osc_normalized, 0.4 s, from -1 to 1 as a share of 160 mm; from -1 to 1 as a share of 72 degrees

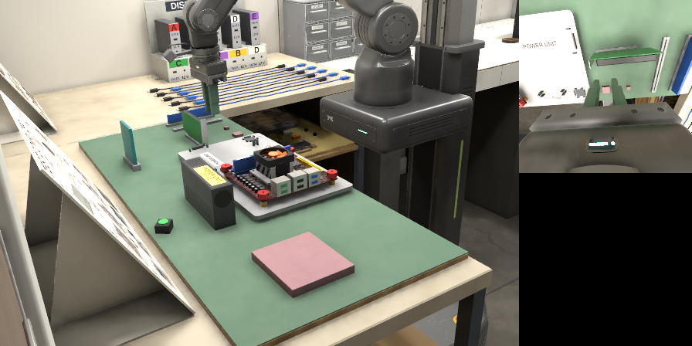R 455 -172 99, -3 1 -100, -1 -100 -1, 21. Base. Camera 966 997 483, -43 -80 -41, -87 50 -6

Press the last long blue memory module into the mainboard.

[-0.045, -0.563, -0.034, 0.002, -0.011, 0.001, 0.61, 0.000, 0.000, 0.000]
